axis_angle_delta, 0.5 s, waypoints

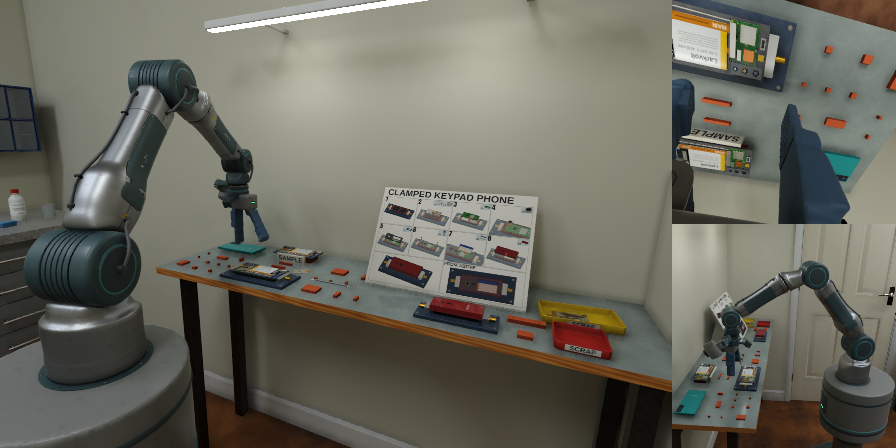R 600 148 92, -1 0 -100, 9 100 0, 90. Base. Camera -332 -635 405, 88 42 -22, 43 -90 1

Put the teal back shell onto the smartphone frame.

position: 4.3 5.2 -0.9; rotation: 0.04 0.04 1.00 43.3
base: 0.0 0.0 0.0
